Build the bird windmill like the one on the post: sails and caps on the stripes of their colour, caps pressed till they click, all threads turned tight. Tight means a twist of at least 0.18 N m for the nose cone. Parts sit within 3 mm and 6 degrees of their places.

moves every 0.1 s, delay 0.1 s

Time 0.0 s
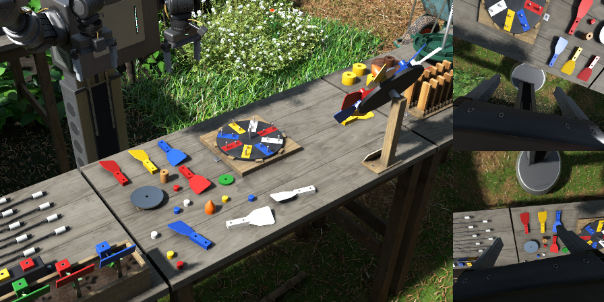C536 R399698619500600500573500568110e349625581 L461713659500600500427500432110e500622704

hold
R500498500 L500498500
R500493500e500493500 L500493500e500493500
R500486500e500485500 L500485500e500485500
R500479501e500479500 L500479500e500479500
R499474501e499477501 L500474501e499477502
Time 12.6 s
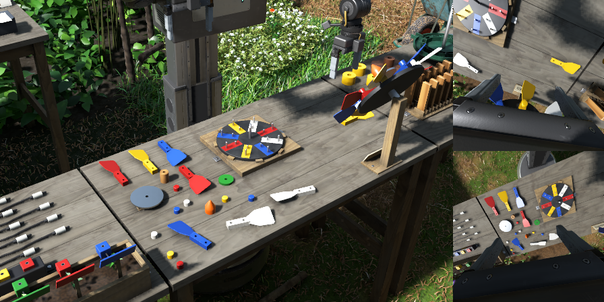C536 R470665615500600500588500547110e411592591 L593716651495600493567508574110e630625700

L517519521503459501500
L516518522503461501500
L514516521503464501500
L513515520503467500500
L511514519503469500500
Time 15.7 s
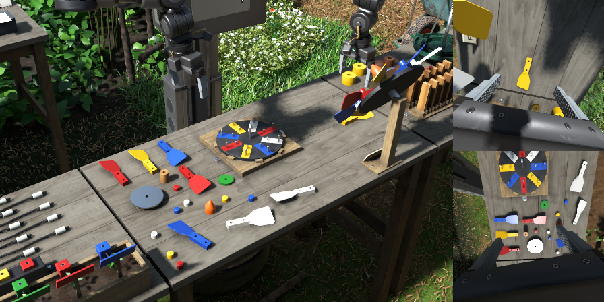C536 R468704599512599507564498423110e404620578 L608734674500600500442500582110e636639721

R475554494505550503500e483535497
R472552497504549504500e484534499
R469549501503547505500e483531500
R467546504502544505500e484528502
R467541506501541505500
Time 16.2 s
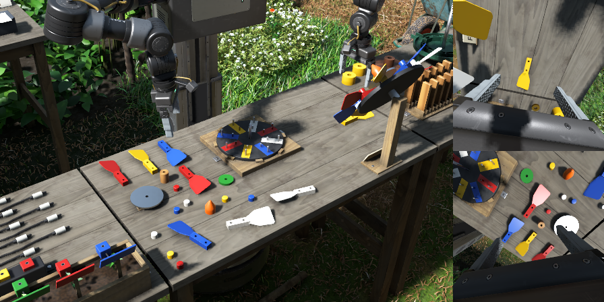C536 R454732597510599505482506402110e395638577 L608734674500600500442500582110e636639721

R467536507500537505500
R469531508500534505500
R472526509500528505500e489517504
R476521508499523504500e493512504
R481515507499518503500e493508503 L500500500
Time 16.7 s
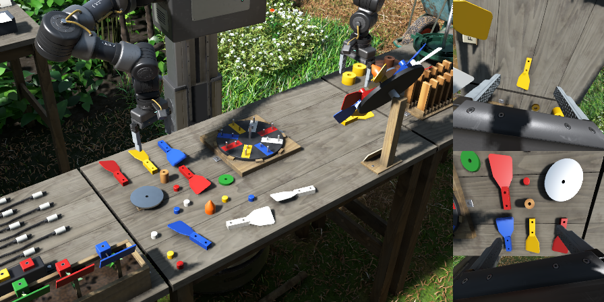C536 R438749601502600501428503430110e388650579 L608734674500600500442500582110e636639721

R487510505499512502500e495506502
R492505503500506501500
hold
R500500500500501500500
hold
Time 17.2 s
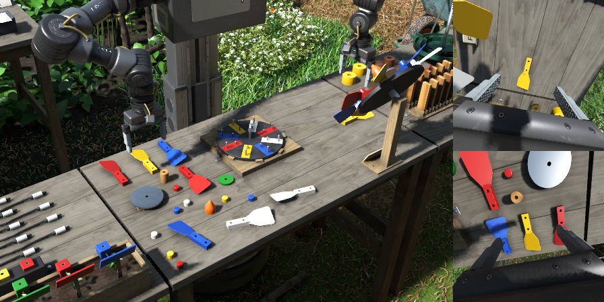C536 R433753603500600500418500442110e385653581 L608734674500600500442500582110e636640721

R500500500
R500500500500499500460 L500500500500500500460
R500502500500500500460 L500503500500500500460
R500505501500500500460 L500507500500500500460
R500510501500500500460e499512502 L500516500500500500460
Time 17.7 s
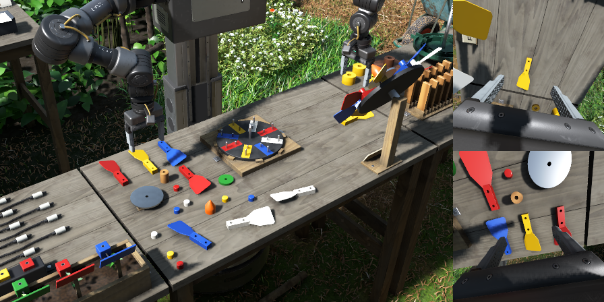C536 R433753603500600500418500443086e385653580 L608735674500600500442500582089e636640721

R501515502500500500460e500517502 L500526500500500499460
R500519503500500500468e501518502 L500536499500500499463
R500522503500500500500 L501544499
R501522503 L501546499e499534494
R501520503 L500545500e498533494
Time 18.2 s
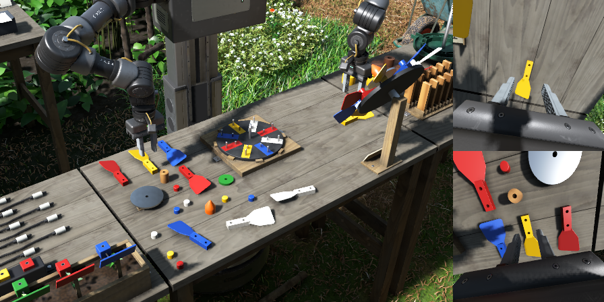C536 R434763604500600500418500443032e386660581 L608752673500600500442500582049e637648716

R501516503 L500538501e497524492
R501511502 L501529500e498516494
R500506501 L500518499
L500510500
L500505500
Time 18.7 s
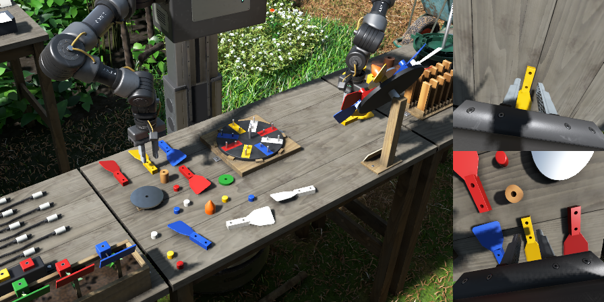C536 R434769605500600500418500443032e387666581 L608768673500600500442500582033e635660713

hold
R500500500 L500500500
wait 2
R500501500 L500500500
R500502500 L501502501
R500504500 L502504502500501500500
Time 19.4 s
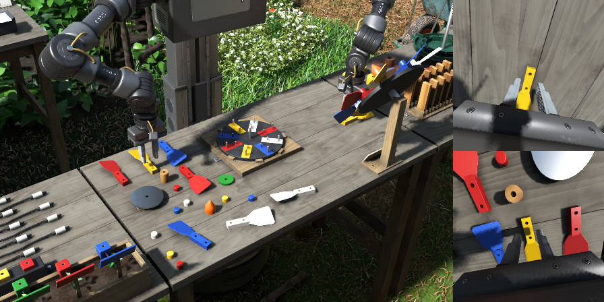C536 R434769605500600500418500443032e387666581 L608769673500600500442500582033e635661713

R499507500 L502506502
R499510500 L502510502
R499513501 L501512501
R500514501 L500514501
R500514500 L500514500500501500500
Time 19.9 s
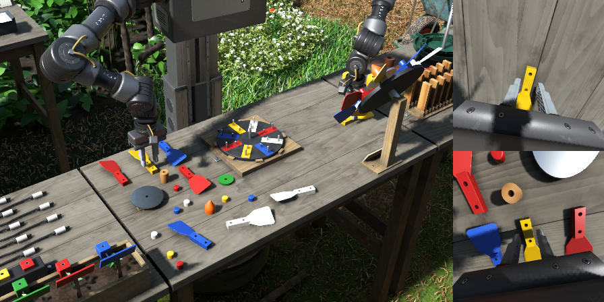C536 R434773605500600500418500443032e387669582 L609773674500600500443500582033e635663713

R500511500 L500511500
R500507500 L500507499
hold
R500501500 L500501501
hold
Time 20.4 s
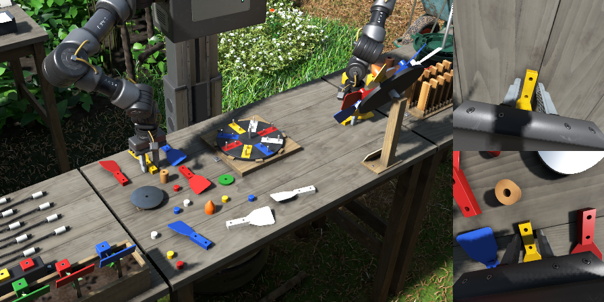C536 R434778605500600500418500443032e388672582 L609778674500600500444500583033e634666712

hold
hold
R500500500500500500467 L500500500500500500467
hold
hold
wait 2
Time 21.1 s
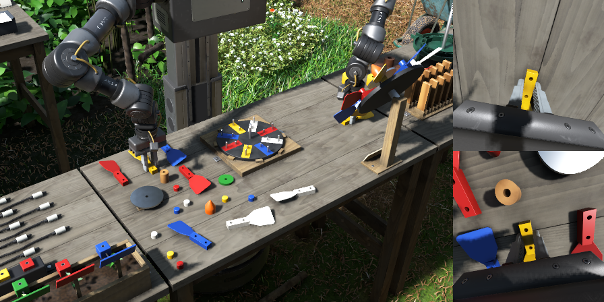C536 R434778605500600500418500443019e388672582 L609778674500600500444500583019e634666712

hold
R500498500
R500494500
R500489500e496496501
R501482501e495494501
R505476502e501492498
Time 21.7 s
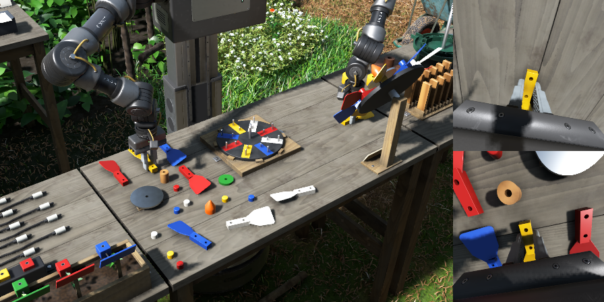C536 R434776605500600500418500443019e387671582 L609778674500600500444500583019e634666712

R512471503
R523470506
R532471509
R541473513e563486478
R547475517e578482479
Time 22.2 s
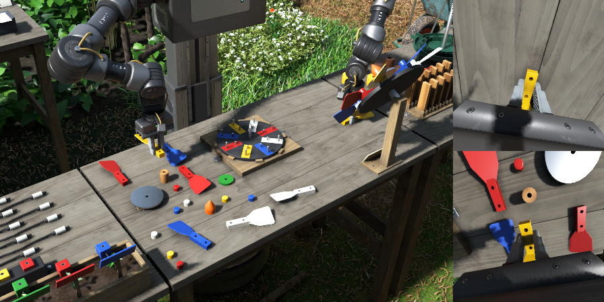C536 R442762608501600500418500443019e396666577 L609778674500600500444500583019e634666712

R547480524e584485485
R543484530
R540489536
R538493540e590495513
R539497542e591496523
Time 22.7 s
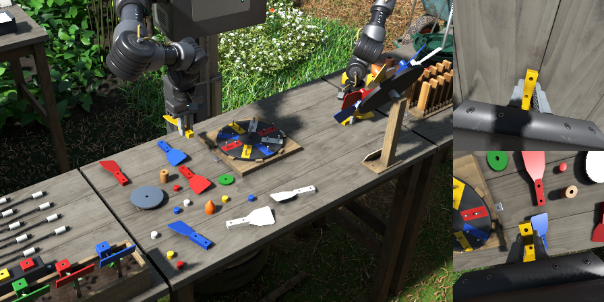C536 R465752621500600500418500442019e438660572 L609778674500600500444500583019e634666712

R542498541e582498529
R546500540e577491536
R548500536e566486537
R546502532
R541505528
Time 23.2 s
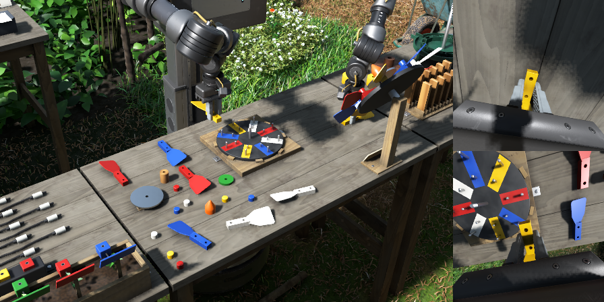C536 R488751641500600500418500443019e481656587 L609778674500600500444500583019e634666712

R533510522
R524515516
R514517509e506521510
R506517504e499522504
R501515501
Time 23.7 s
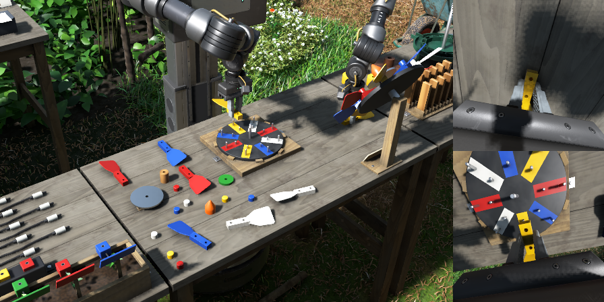C536 R504757652500600500418500443019e493662598 L609778674500600500444500583019e634666712

R500511500
R500506500
hold
hold
hold
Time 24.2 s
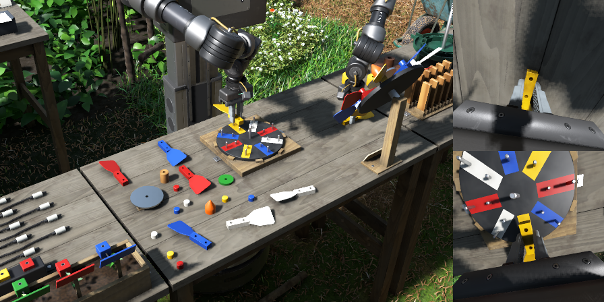C536 R504762652500600500418500443019e493667598 L609778674500600500444500583019e634666712

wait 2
R500500501
R501501502
R501502503
R501502503
R500503502
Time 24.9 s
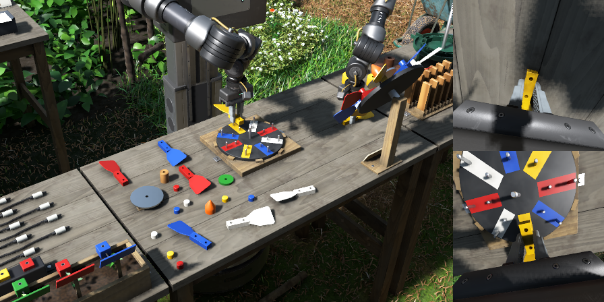C536 R505763653500600500418500443019e493667599 L609778674500600500444500583019e634666712

R500504501
R500505500
R500506500
R500508500
R500509500
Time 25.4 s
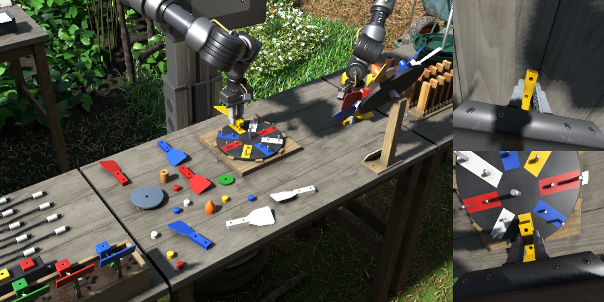C536 R505765653500600500418500443019e493670600 L609778674500600500444500583019e634666712

R500508500
R500508500
R499507500
R499506500
R500504500
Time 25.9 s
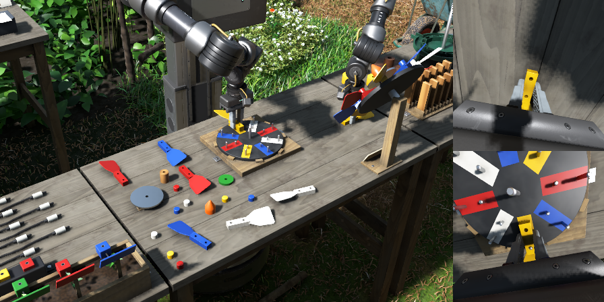C536 R505769653500600500418500443019e492673600 L609778674500600500444500583019e634666712

hold
R500501500
hold
hold
R500501500500500500514
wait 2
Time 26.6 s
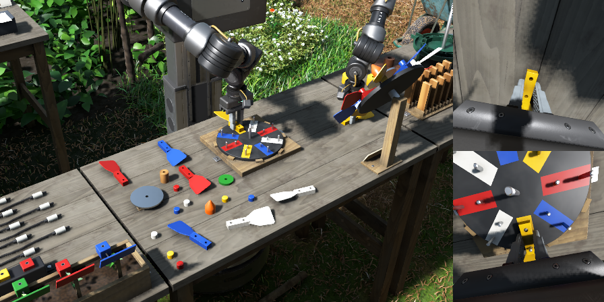C536 R505770653500600500418500443019e492674600 L609778674500600500444500583019e634666712

hold
R499499499 L500498500
R499495499 L500494500
R500488500 L499489500
R500481500 L498483500
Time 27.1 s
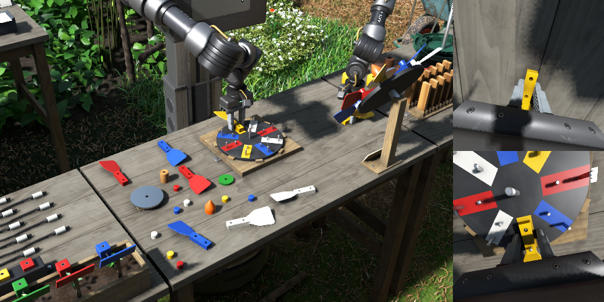C536 R505770653500600500418500443033e492674600 L609777674500600500444500583019e634666712

R498475499 L495477497500503500500
R496471496 L489473493500508500500
R492471489 L480474488501514500500e499486482
R486476480 L471477482501520500500e496488470
R478484469 L462480477501525500500e491489457
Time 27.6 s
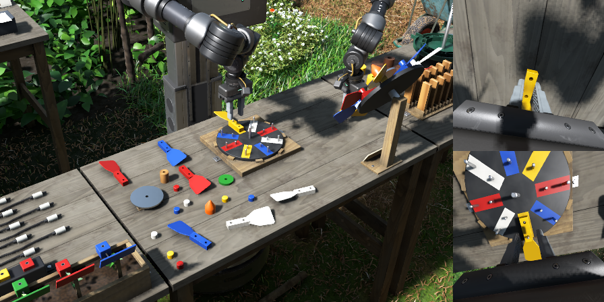C536 R503757651500600500418500443033e492663597 L605766672500600500453500588019e635660710

R472492460 L455483472500530500500e486492449
R467498454 L450485469500534500500e481494443
R464504451 L449486470500535500500e475493441
R463508449 L449486469500535500500e469494441
R464512450 L449487470500535500500e466493444
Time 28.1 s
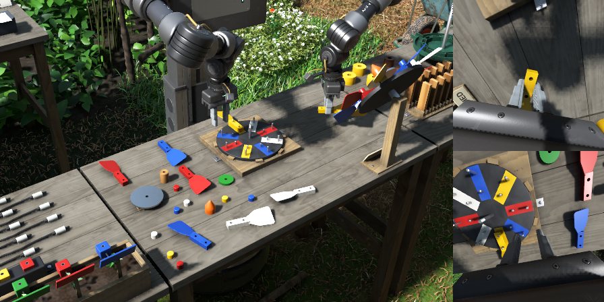C536 R489753631500600500418500443033e468657580 L582757658500600500506500600019e627655684

R464515451 L449488469500535500500
R465516451e431503489 L449491470500535500500
R468518455e439503494 L448494469500535500500
R473519462 L449496469500535500500
R479518471 L449498469500536501500
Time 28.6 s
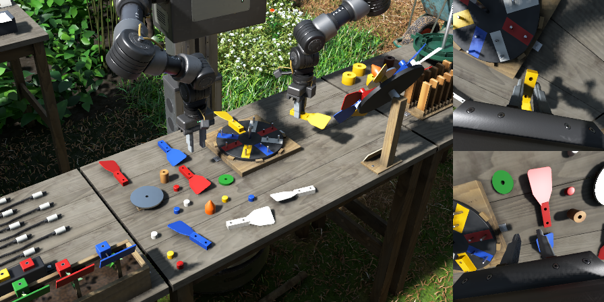C536 R471761605500600500418500443033e432659571 L555752642501600500565500576019e605652656

R486515479 L450499470500536501500
R492513488 L450500470500535500500e447497470
R497509495 L450500470499535500500e445494473
R499505499 L452502471499533500500
R500502501 L458505475499529501500
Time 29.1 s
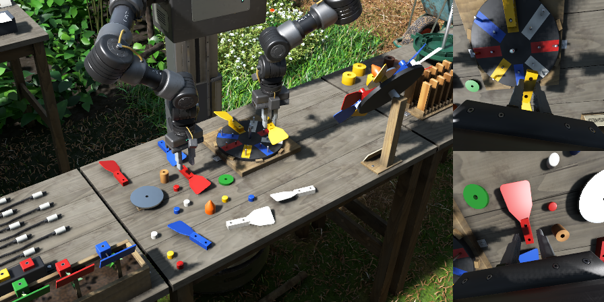C536 R464769595500600500418500443033e420663572 L528751626501600501598499522019e579651639

L468510481500523501500
L478514486500517500500
L487517492499510500500
L494517496
L498515499e499518501
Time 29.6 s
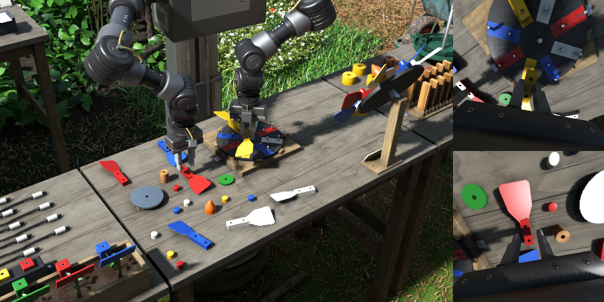C536 R464769595500600500418500443033e420663572 L513757616500600500599500484019e561655634

L500510500500500500500e502518502
L501506501e503512502
hold
hold
hold
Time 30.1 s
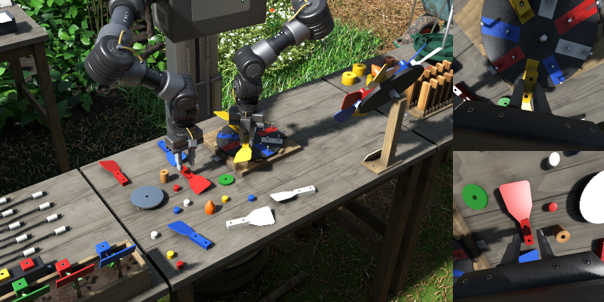C536 R464769595500600500418500443033e420663572 L512762616500600500599500483019e561661635

R500500500
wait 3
R500501501 L500500501
R500502502 L501501503
R500504502 L501501504
R501506503 L501501503
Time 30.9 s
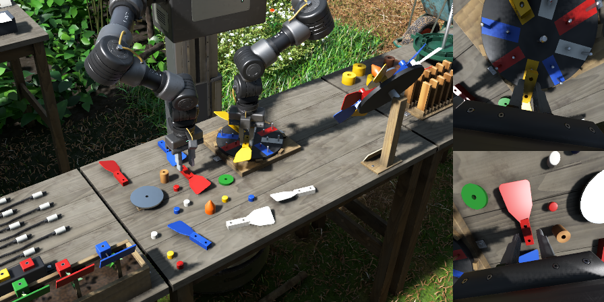C536 R464770596500600500418500443033e420663572 L512762616500600500599500483019e561661635

R501509503 L501502502
R500511502 L500504501
R499513501 L500505500
R500514501e499514503 L500506500
R500511500e496513503 L500508500
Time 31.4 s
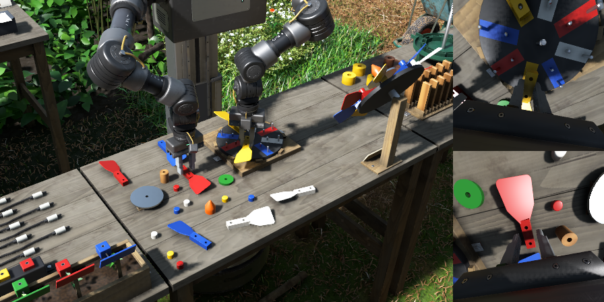C536 R464775597500600500418500443033e421668572 L513764617500600500599500483019e561662635

R500507500e495511503 L500509500
Re497506502 L500509500
L500508501
L500507500
L500505500e501510502
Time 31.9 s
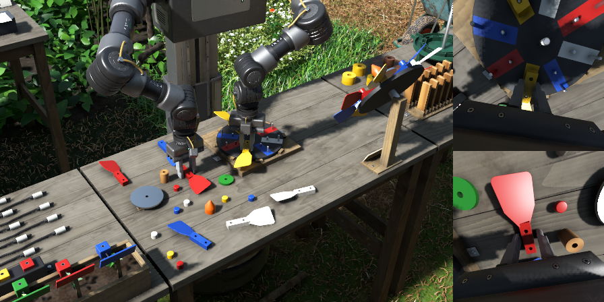C536 R464778597500600500418500443033e419672574 L513768617500600500599500483019e560666635

L500504500e503511503
L500503501e504509503
Le501504501
hold
hold
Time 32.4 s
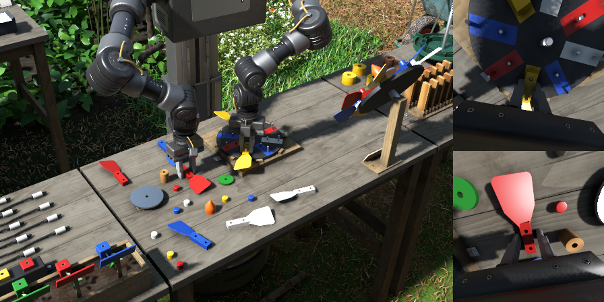C536 R464778597500600500418500443033e419672574 L512770617500600500599500483019e561670636

R500500500500500500467 L500500500500500500514
hold
hold
hold
hold
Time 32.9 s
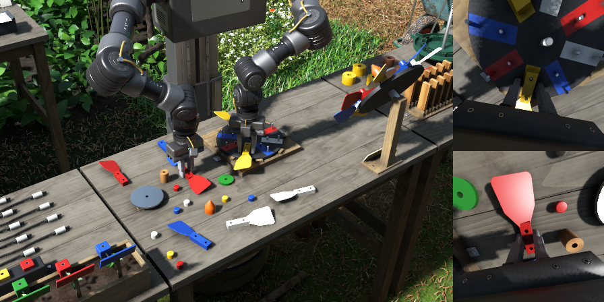C536 R464778597500600500418500443019e419672574 L512770617500600500599500483033e561670636

hold
R500499501 L500499500
R500496501 L500496500
R500492500 L500492500
R501485500500501500500 L501486500
R503478502500503500500 L501480500
R507471506500509500500 L502473499500498500500
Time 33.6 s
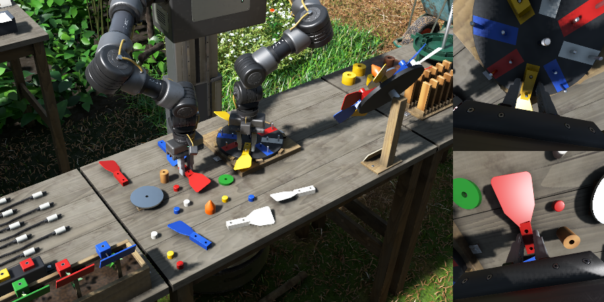C536 R464775597500600500418500443019e419670573 L512767617500600500599500483033e562667636

R513467511500516500500 L504471497501495500500
R521466517500526501500 L509474492502488500500
R528468522500534501500e541482497 L515480487502480500500
R535473527500542501500e551484500 L523488480504471500500e512491502
R539479530500548500500e555489504 L528496475505464501500e509493501
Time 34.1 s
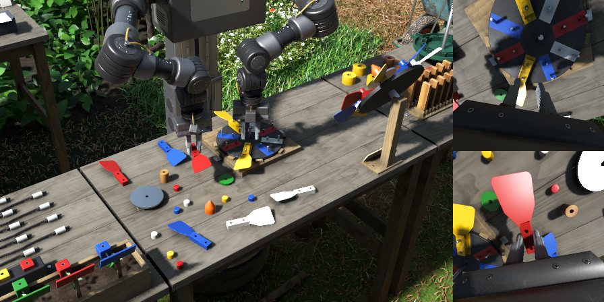C536 R472758603500600500403500476019e429661571 L516754614500600502600500500033e566659636

R540485531500551500500e557494508 L531502470505459502500e509501502
R539491531500549500500e556493512 L531506468504456502500e509510503
R536499529501546500500e555493516 L532509468504454503500
R531505525501540500500e544500516 L532510467504455504500
R524511519500531500500e531509513 L533511467503455505500
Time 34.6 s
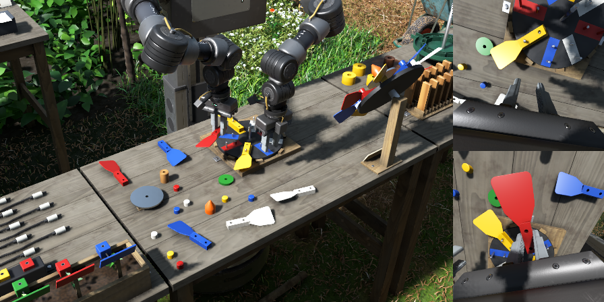C536 R492752619500600500418500557019e459656576 L531755599492599508574500567033e570661637

R517515514500522499500 L531510466502455505500
R509518508500513499500 L531510465501455505500
R503517503500506500500 L530511466500457505500
R500512501500502500500 L527514471500463504500
R500508500 L522515476499469503500e470517497
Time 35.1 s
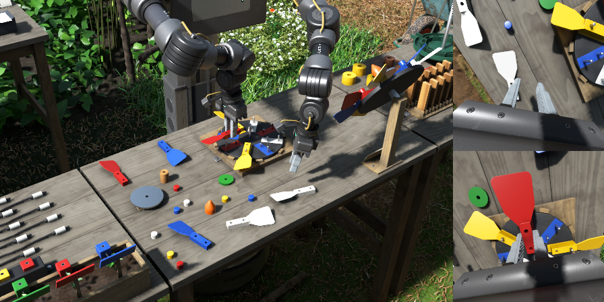C536 R500759625500600500443500582019e469663581 L548760581478598501502500600033e568670638

L515514482499478502500e477514499
L510512487499486501500e486512501
L505509493499494500500e494508501
L502507497e500505502
L501504499
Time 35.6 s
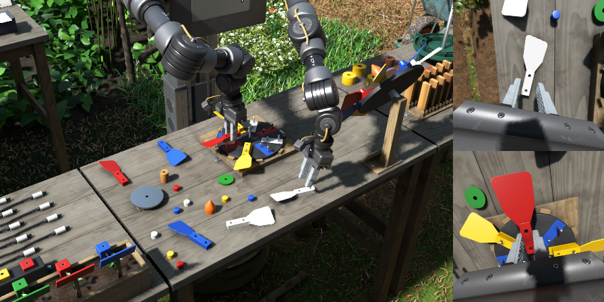C536 R500762625500600500443500582019e468665581 L555767573476597492466499594033e557677637

R500500500
hold
hold
R499501500
R499502500 L500502501e505499501
R499504500 L500505502500501500500e507499501
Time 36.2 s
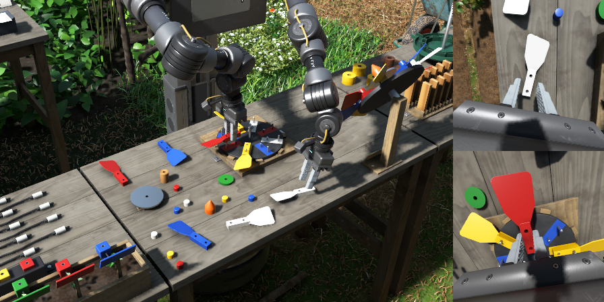C536 R500762625500600500443500582019e468665581 L555768573476597491466500594033e558677638

R500505500 L501507503e507501502
R500505501 L501509503500501500500
R500506501 L500512502
R500507500 L499514501
R500509500 L499514500500501500500
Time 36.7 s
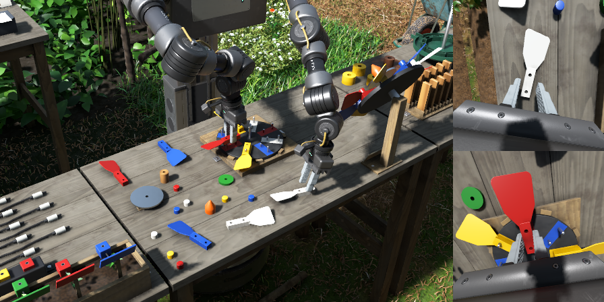C536 R500764625500600500443500582019e468668581 L556772574476597492467500594033e559679638

R500509500 L500510500
R500508500 L500507500
R500506500
R500506501 L500501500
R500504500
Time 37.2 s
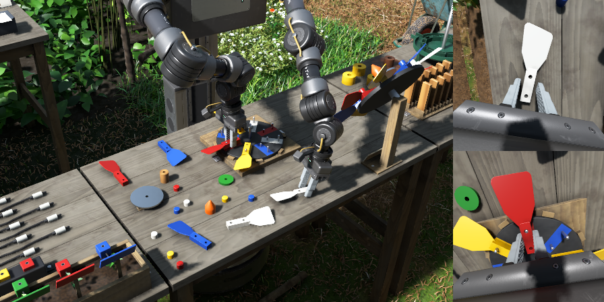C536 R500769625500600500443500582019e467671582 L556777574476597492468500595033e556684640

R500503500
hold
hold
hold
R500500500500500500514 L500500500500500500467
hold
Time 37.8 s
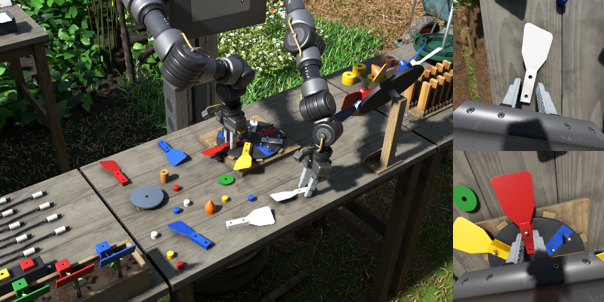C536 R500770625500600500443500582019e467672582 L556777574476597492468500595033e556684640

hold
hold
hold
hold
hold
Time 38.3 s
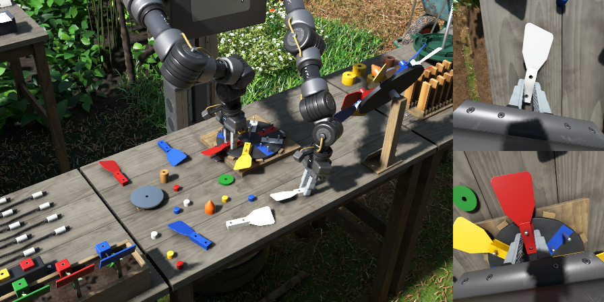C536 R500770625500600500443500582031e467672582 L556777574476597492468500595019e556684640

hold
R500498500 L500498500e506495499
R500495500 L500495500e511489498
R500489500 L500489501e515484497
R500482501 L500482502
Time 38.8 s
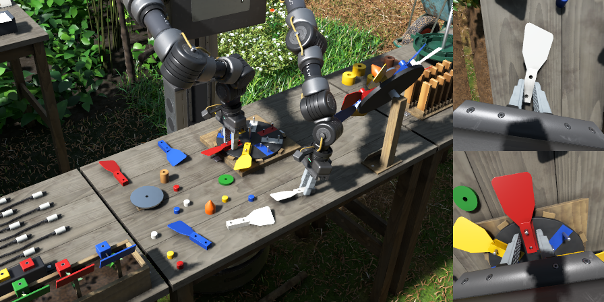C536 R500769625500600500443500582033e467672582 L556776574476597492468500595019e558682639

R499477500 L498476506500503500500
R497472497500498500500e500473495 L494471512500509500500
R492473492500495500500e491473491 L490468521500516501500
R487477485500491500500 L485469531501522501500
R479486477500485500500 L481473541501528500500
